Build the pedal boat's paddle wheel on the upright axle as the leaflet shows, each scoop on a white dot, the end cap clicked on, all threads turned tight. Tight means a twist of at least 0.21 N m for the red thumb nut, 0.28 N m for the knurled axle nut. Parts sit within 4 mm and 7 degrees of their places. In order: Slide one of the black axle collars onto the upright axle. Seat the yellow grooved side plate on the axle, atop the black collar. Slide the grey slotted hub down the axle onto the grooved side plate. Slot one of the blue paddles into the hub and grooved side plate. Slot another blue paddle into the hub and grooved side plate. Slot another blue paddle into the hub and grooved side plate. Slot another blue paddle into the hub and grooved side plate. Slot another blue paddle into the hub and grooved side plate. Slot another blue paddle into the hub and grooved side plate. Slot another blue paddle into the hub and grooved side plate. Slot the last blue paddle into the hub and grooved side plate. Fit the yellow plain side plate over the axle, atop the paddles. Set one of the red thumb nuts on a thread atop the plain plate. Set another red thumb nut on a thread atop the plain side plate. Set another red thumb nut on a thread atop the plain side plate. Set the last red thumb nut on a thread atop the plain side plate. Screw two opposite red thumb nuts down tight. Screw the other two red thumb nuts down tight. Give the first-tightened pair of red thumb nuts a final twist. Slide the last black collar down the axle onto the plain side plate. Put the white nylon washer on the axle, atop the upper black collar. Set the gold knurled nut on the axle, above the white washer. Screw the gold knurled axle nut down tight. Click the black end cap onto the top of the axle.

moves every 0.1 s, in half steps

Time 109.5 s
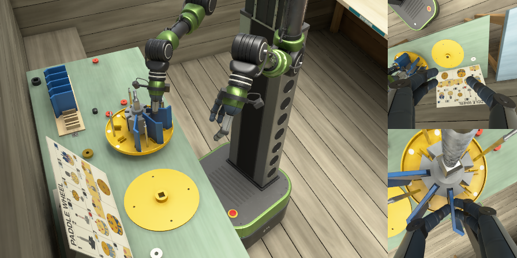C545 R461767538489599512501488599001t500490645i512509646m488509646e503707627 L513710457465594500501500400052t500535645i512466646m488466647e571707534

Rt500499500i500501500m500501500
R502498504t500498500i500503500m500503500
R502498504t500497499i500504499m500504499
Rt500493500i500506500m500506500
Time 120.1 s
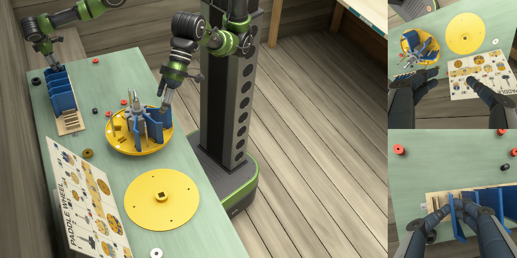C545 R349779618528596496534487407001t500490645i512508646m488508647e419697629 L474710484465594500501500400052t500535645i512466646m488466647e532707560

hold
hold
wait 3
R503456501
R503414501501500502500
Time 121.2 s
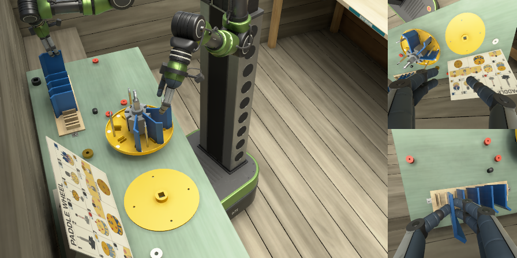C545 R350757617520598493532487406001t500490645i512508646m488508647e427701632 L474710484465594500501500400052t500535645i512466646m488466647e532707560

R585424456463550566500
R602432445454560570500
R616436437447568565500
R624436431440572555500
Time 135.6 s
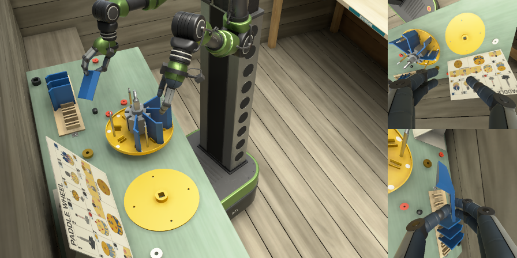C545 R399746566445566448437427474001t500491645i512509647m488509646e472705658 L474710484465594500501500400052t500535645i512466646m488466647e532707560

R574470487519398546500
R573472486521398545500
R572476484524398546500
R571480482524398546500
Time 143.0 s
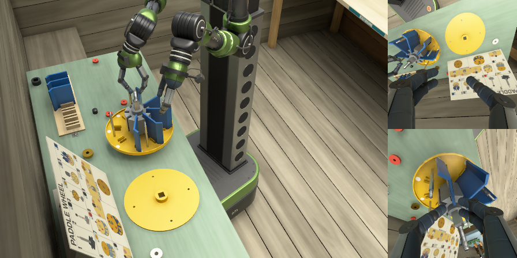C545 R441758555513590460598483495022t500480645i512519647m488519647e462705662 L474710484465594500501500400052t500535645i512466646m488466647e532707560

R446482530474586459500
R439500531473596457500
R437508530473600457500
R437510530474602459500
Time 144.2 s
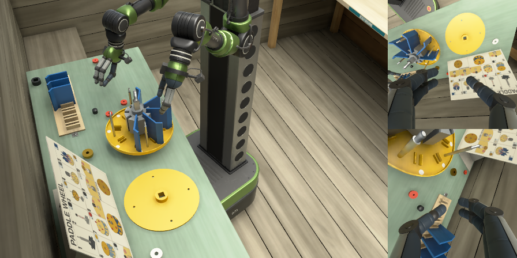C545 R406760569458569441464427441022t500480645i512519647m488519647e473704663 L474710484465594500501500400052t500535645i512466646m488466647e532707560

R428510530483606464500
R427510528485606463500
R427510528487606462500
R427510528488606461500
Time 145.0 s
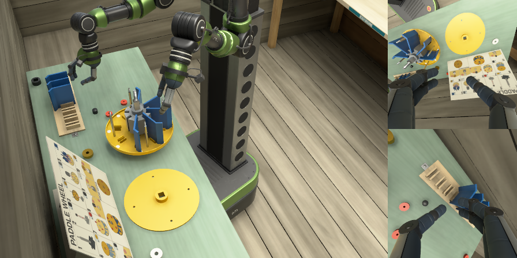C545 R381764578452588494417457534022t500480645i512519647m488519647e461707644 L474710484465594500501500400052t500535645i512466646m488466647e532707560

R423508529500602449500
R422508528505600445500
R424510527509596440500
R430516524513586439500
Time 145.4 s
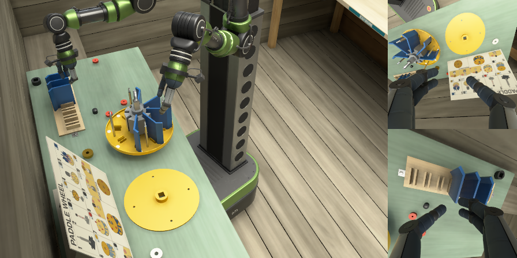C545 R369766583486598515439479576022t500480645i512519647m488519647e444706633 L474710484465594500501500400052t500535645i512466646m488466647e532707560

R440526522514574440500
R456524519511554453500
R476516511507532472500
hold
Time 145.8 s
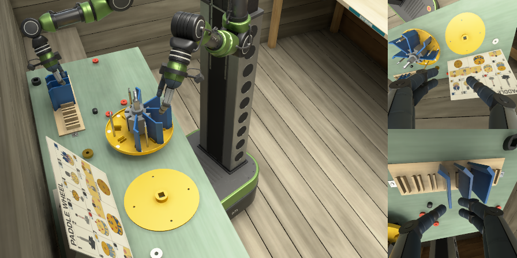C545 R362770586516596521459487590022t500480645i512519647m488519647e424699626 L474710484466594500501500400052t500535645i512466646m488466647e532707560

hold
hold
hold
hold
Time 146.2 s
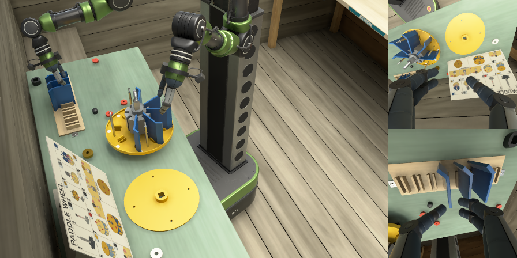C545 R363770586517596521460487591022t500480645i512519647m488519647e423699626 L474710484465594500501500400052t500535645i512466646m488466647e532707561

hold
R500500500
R500500500
hold
hold
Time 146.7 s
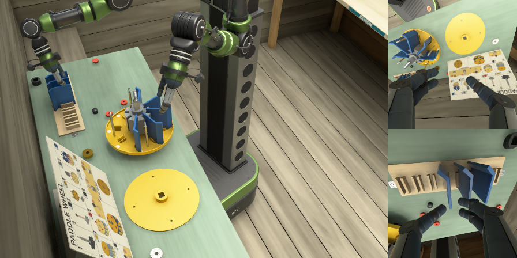C545 R362770586516596521460487591022t500480645i512519647m488519647e423699626 L474710484465594500501500400052t500535645i512466646m488466647e532707560

hold
hold
R500514500
R499528498499500498500
R500542500
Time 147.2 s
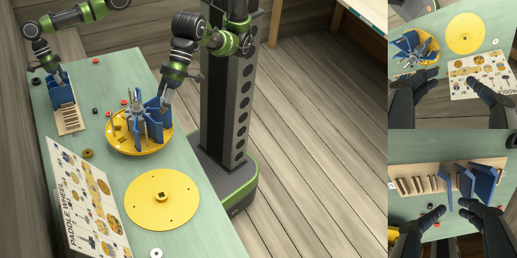C545 R362773585517596521460487591022t500480645i512519647m488519647e422698625 L474710484465594500501500400052t500535645i512466646m488466647e532707560

R502542499t500502500i500498500m500498500
R503534501500500500500t500503499i500497499m500497499
R503522501t500502500i500498500m500498500
Rt500503499i500497499m500497499
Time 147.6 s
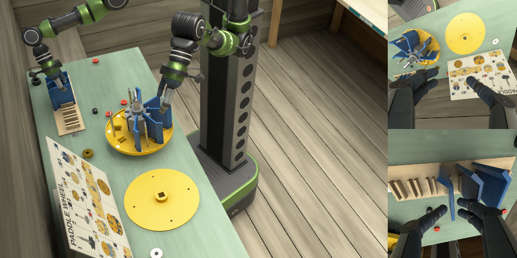C545 R362779585518596521460487591017t500482645i512517646m488517646e420697624 L474710484465594500501500400052t500535645i512466646m488466647e532707560

R501504502t500500501i500500501m500500501
Rt500502500i500498500m500498500
Rt500502501i500497501m500497501
Rt500504500i500495500m500495500
Rt500504500i500495500m500495500
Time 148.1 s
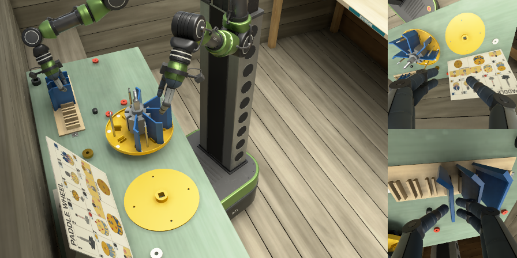C545 R362779585517596521460487591012t500485645i512514647m488514647e420697624 L474710484465594500501500400052t500535645i512466646m488466647e532707560

Rt500504500i500494500m500495500
Rt500504500i500495500m500495500
Rt500504501i500495500m500495500
Rt500501499i500498499m500499499
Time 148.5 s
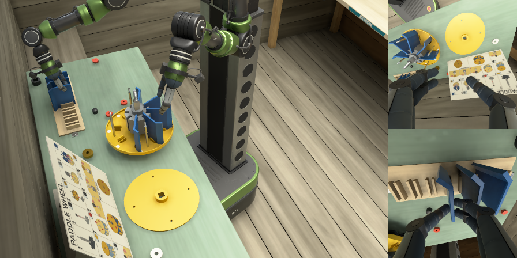C545 R362779585517596521460487591004t500488646i512509648m488509647e420697624 L474710484465594500501500400052t500535645i512466646m488466647e532707560

Rt500509495i500492496m500493496
R503500501t500517491i500486493m500487493
Rt500522488i500482491m500482491
Rm500483492
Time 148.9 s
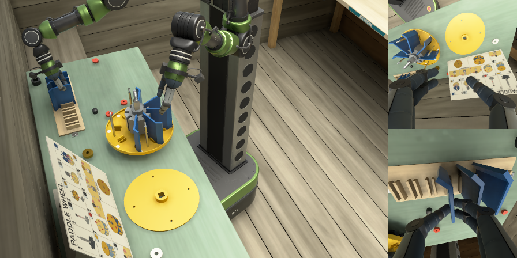C545 R362779585517596521460487591001t500490644i512508646m488508646e420697624 L474710484465594500501500400052t500535645i512466646m488466647e532707560

Rt500520489
hold
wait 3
R503496501
hold
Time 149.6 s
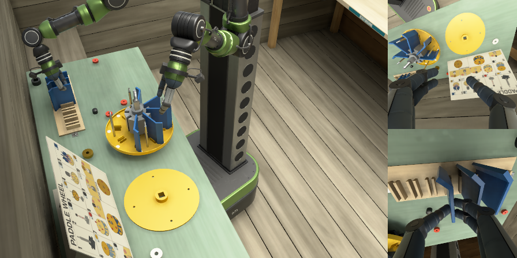C545 R362779585517596521460487591001t500490644i512508646m488508646e420697624 L474710484465594500501500400052t500535645i512466646m488466647e532707560

hold
hold
R507466497
R515432489500498500500
R534406473500494500500
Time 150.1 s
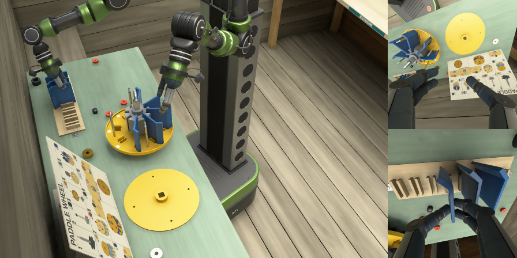C545 R363775585517596521460487591001t500490644i512508646m488508646e422698625 L474710484465594500501500400052t500535645i512466646m488466647e532707560

R553398457500492500500
R571402444500488500500
R578406437500488500500
R584412434502486499500
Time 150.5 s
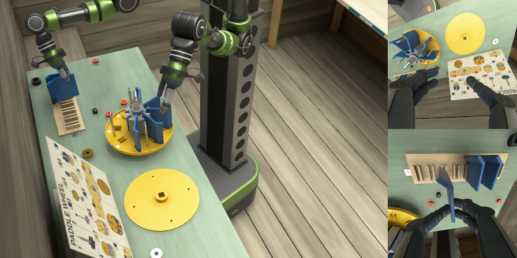C545 R372759577515596522454487588001t500490644i512508646m488508646e430701624 L474710484465594500501500400052t500535645i512466646m488466647e532707560

R586416433501486497500
R587420431501486497500
R588424430499486498500
R591430426499486498500
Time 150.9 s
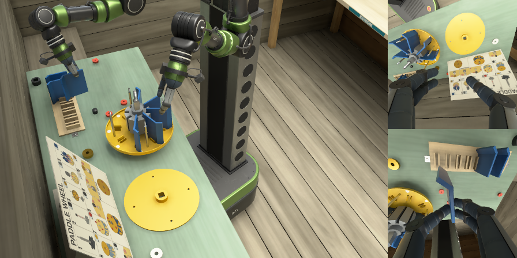C545 R386745565514596524447487584001t500490644i512508646m488508646e435702622 L474710484465594500501500400052t500535645i512466646m488466647e532707560

R595434424500486500500
R598442423500484500500
R599448420500484500500
R601458419499484498500
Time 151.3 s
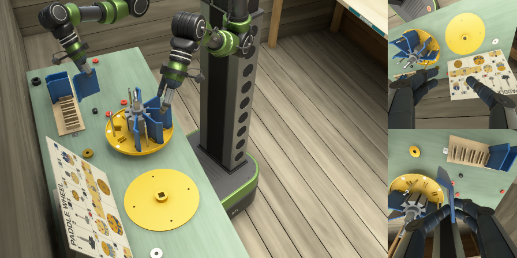C545 R400737554511596525441486580001t500490644i512508646m488508646e438701617 L474710484465594500501500400052t500535645i512466646m488466647e532707560

R602466417499484498500
R604476416499484498500
R604484416499484498500
R601500419499484498500
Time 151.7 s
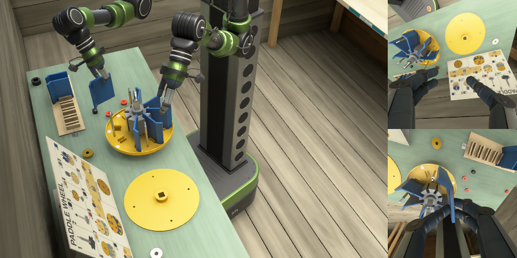C545 R417731540509596526434486574001t500490644i512508646m488508646e441700609 L474710484465594500501500400052t500535645i512466646m488466647e532707560

R592516428499486498500
R567546449497490499500
R540566472497494499500
R518558491
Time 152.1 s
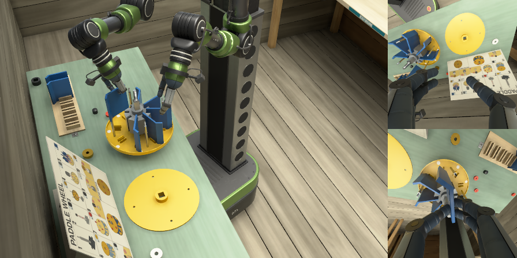C545 R431737528508596527428487568001t500490644i512508646m488508646e445698604 L474710484465594500501500400052t500535645i512466646m488466647e532707560

R506534499
R501510502498500501500
hold
hold
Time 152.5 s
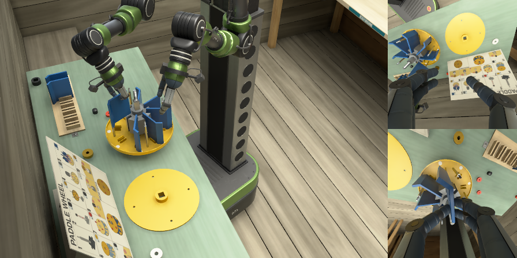C545 R432741527508596527428487568001t500490644i512508646m488508646e445698605 L474710484465594500501500400052t500535645i512466646m488466647e532707560

hold
Rt500519490
hold
R500500504
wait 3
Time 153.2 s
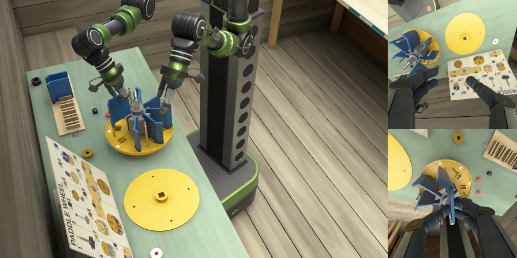C545 R432741527508596526428487568001t500490644i512508646m488508646e445698605 L474710484465594500501500400052t500535645i512466646m488466647e532707560

R500502500498498501500i500482490
R500508500499498503500
R500510500
R500510500
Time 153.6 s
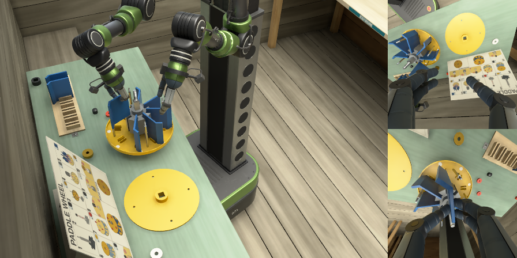C545 R432743527506596526427486567001t500490644i512508646m488508646e445699605 L474710484465594500501500400052t500535645i512466646m488466647e532707560

hold
hold
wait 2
R502504504
R502512504
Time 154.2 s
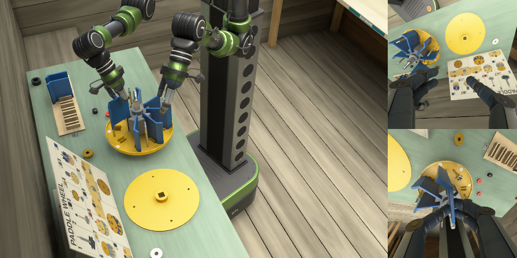C545 R432744527506596526427486567001t500490644i512508646m488508646e445698605 L474710484465594500501500400052t500535645i512466646m488466647e532707560

R502522504
R500530504
R500524504
hold
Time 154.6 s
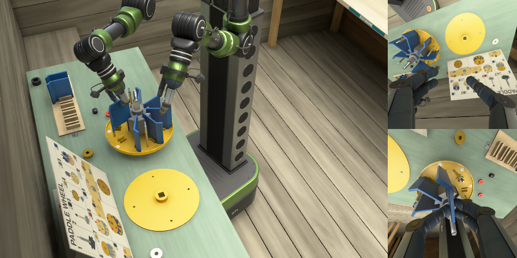C545 R432748527506596526427486567001t500490644i512508646m488508646e446699605 L474710484465594500501500400052t500535645i512466646m488466647e532707560

R501502502
hold
R501498502
hold
R501510502
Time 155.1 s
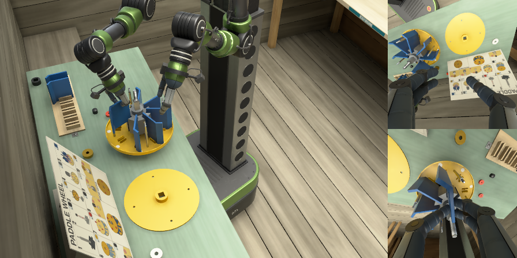C545 R432749527506596526427486567001t500490644i512508646m488508646e446699605 L474710484465594500501500400052t500535645i512466646m488466647e532707560

R501530502
R501548502
R501560502
R500562504
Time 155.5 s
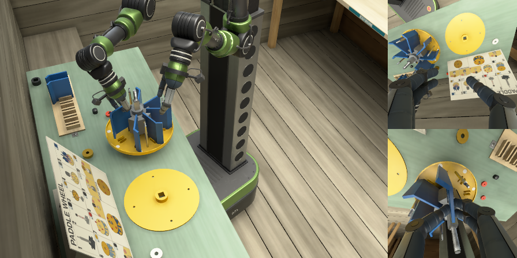C545 R432757527506596527427486567001t500490644i512508646m488508646e446699605 L474710484465594500501500400052t500535645i512466646m488466647e532707560

R500564504
R502556504
R502544504
R503530505
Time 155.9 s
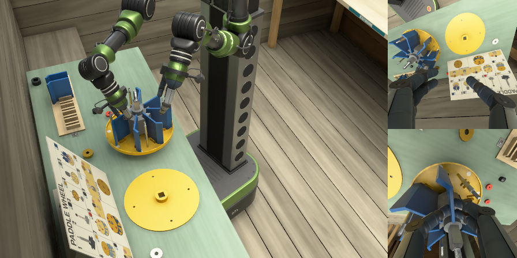C545 R432766527506596527427486567001t500490644i512508646m488508646e445699605 L474710484465594500501500400052t500535645i512466646m488466647e532707560

R503520505
R502514504
hold
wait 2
Rt500514493i500486493m500487494
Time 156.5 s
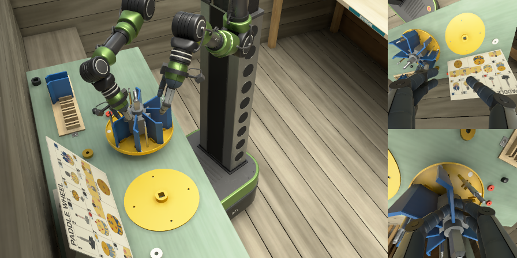C545 R432768527506596526427486567002t500489644i512508646m488508646e446699605 L474710484465594500501500400052t500535645i512466646m488466647e532707560

R502498504t500505498i500495498m500495498
R502496504t500499500i500501500m500501500
Rt500498500i500502500m500502500
Rt500497500i500503500m500503500
Rt500496500i500504500m500504500
Rt500493500i500507500m500507500
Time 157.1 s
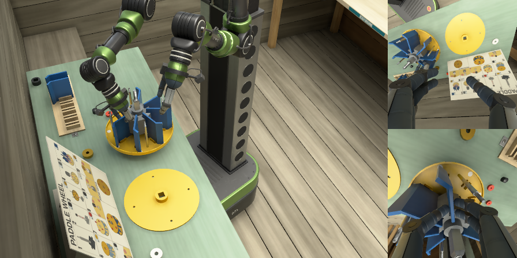C545 R432768527506596526427486567010t500485644i512512646m488512646e446699605 L474710484465594500501500400052t500535645i512466646m488466647e532707560

Rt500496501
Rt500497501
Ri500502500
R499480503t500498500i500502500m500502500
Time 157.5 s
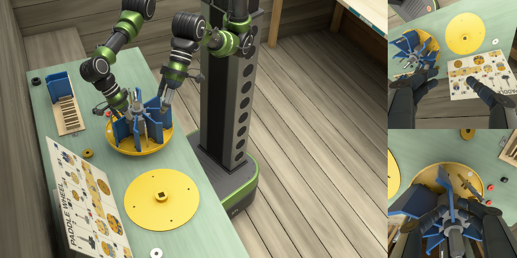C545 R432768527506596526427486567019t500481645i512517646m488517646e446699605 L474710484465594500501500400052t500535645i512466646m488466647e532707560

R497448504t500499500
R490426511
R474426525500504500500
R453446546500506500500
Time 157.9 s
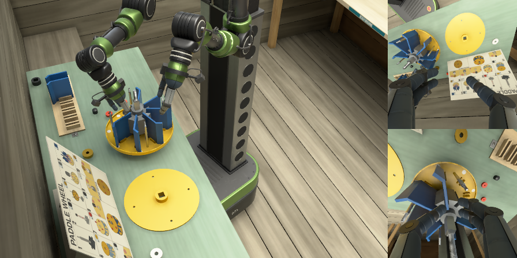C545 R430757529506596526428487568021t500480645i512519646m488519646e446699607 L474710484465594500501500400052t500535645i512466646m488466647e532707560

R430476568500510500500
R413498583502514499500
R406510591502516499500
R402514592502516499500
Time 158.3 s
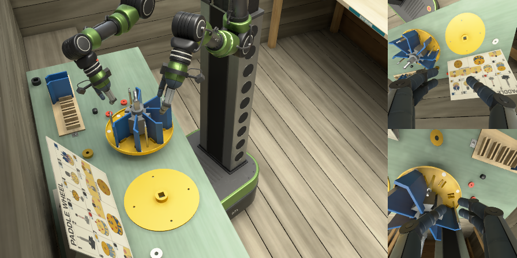C545 R416756542509596525434487574021t500480645i512519646m488519646e444702614 L474710484465594500501500400052t500535645i512466646m488466647e532707560

R403516594500514500500
R402518592500514500500
R404518592501514502500
R404518592501514502500
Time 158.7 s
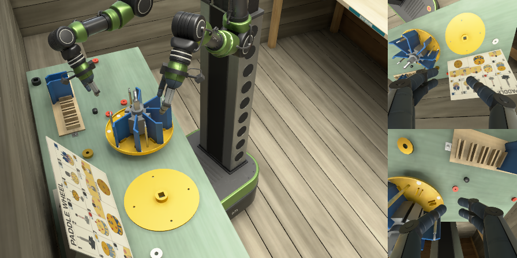C545 R399759557511596524440487579021t500480645i512519646m488519646e441703621 L474710484465594500501500400052t500535645i512466646m488466647e532707560

R404516592501514502500
R402516592500516500500
R402516592502516499500
R402516592503516501500
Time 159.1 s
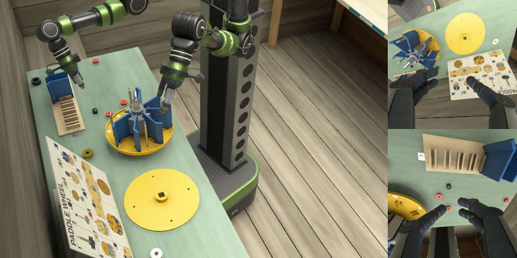C545 R383762572514596523447488584021t500480645i512519646m488519646e436703625 L474710484465594500501500400052t500535645i512466646m488466647e532707560

R404516592501514502500
R404516592501514502500
R404518592500514500500
R410524586500514500500
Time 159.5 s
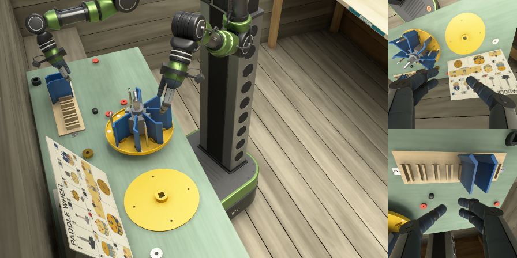C545 R367765587516596522454488588021t500480645i512519646m488519646e429701627 L474710484465594500501500400052t500535645i512466646m488466647e532707560

R421534577501512502500
R443534558501508502500
R470524534
R489510514501502502500
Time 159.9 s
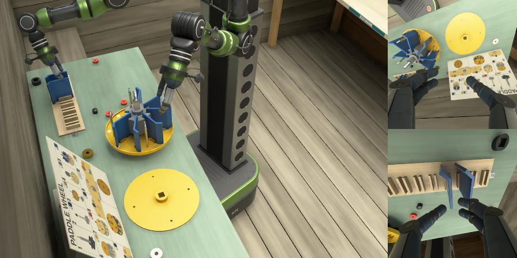C545 R357770596517596521459487590021t500480645i512519646m488519646e421698628 L474710484465594500501500400052t500535645i512466646m488466647e532707560

hold
hold
hold
hold
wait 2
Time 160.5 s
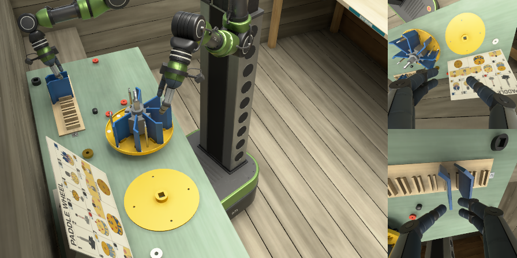C545 R357771596517596522459487590021t500480645i512519646m488519646e421698629 L474710484465594500501500400052t500535645i512466646m488466647e532707560

R502498499
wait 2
R504512500
R505526502500502500500
R505540502
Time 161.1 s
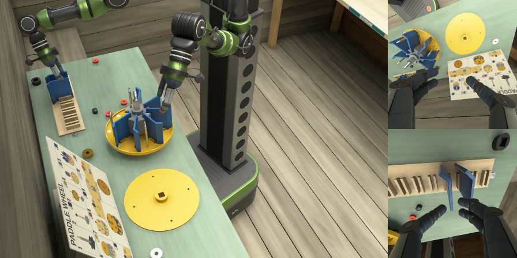C545 R358772596517596522459487590021t500480645i512519646m488519646e421698628 L474710484465594500501500400052t500535645i512466646m488466647e532707560

R503542501
R503534501t500503499i500498499m500498499
R500522500500500500500t500502500i500498500m500498500
R503510501t500504499i500497500m500497500
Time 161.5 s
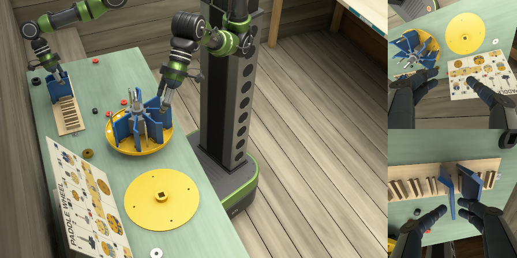C545 R358779596517596522460487591018t500482645i512518646m488518646e419697628 L474710484465594500501500400052t500535645i512466646m488466647e532707560

Rt500508497i500494498m500494498
R503500501t500501500i500499500m500499500
Rt500501502i500498501m500498501
Rt500500502i500498501m500499501
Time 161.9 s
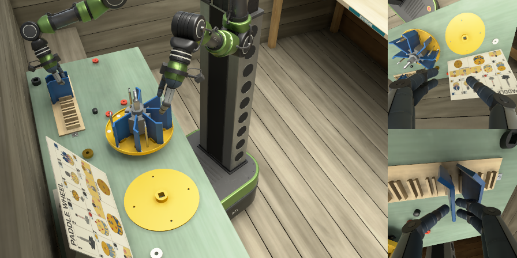C545 R358779596517596522460487591012t500485645i512515646m488515646e419697628 L474710484465594500501500400052t500535645i512466646m488466647e532707560

Rt500503501i500497501m500497501
Rt500505500i500495500m500496500
Rt500505500i500495500m500496500
Rt500505500i500495500m500495500
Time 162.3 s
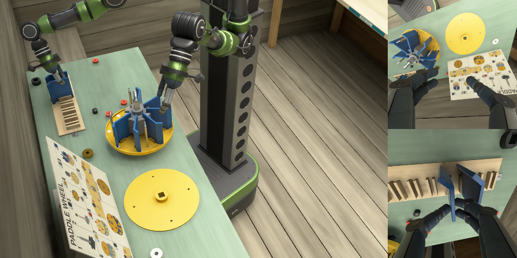C545 R358779596517596522460487591006t500489646i512511647m488512647e419697628 L474710484465594500501500400052t500535645i512466646m488466647e532707560

Rt500500499i500500499m500498500
Rt500508496i500493497m500494497
Rt500517491i500486494m500488494
Rt500523487i500482491m500483491
Rt500522488m500484492
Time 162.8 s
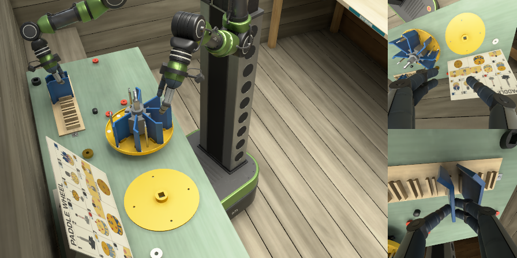C545 R358779596517596522460487591001t500491644i512509646m488509646e419697628 L474710484465594500501500400052t500535645i512466646m488466647e532707560

hold
Ri500483492
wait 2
R507472497
R515446489500502500500
R538428469500506500500
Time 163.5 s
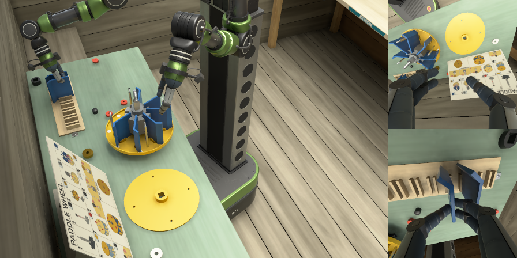C545 R358776595517596522460487591001t500491644i512509646m488509646e420698628 L474710484465594500501500400052t500535645i512466646m488466647e532707560

R560426450500510500500
R584436434500512500500
R593444425500514500500
R597452424500516500500
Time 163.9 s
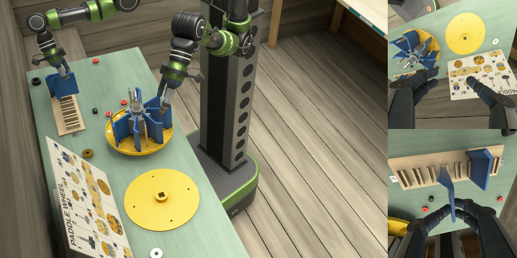C545 R370765586518596521466486593001t500491644i512509646m488509646e431702628 L474710484465594500501500400052t500535645i512466646m488466647e532707560

R598454421499516498500
R598456421499516498500
R598456421499516498500
R596456422499516498500
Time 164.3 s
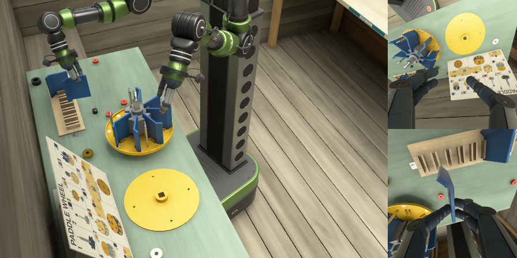C545 R386758572520596519474486596001t500491644i512509646m488509646e440705629 L474710484465594500501500400052t500535645i512466646m488466647e532707560

R598456423499514498500
R597454424498514501500
R598454423498514501500
R596454422497516499500
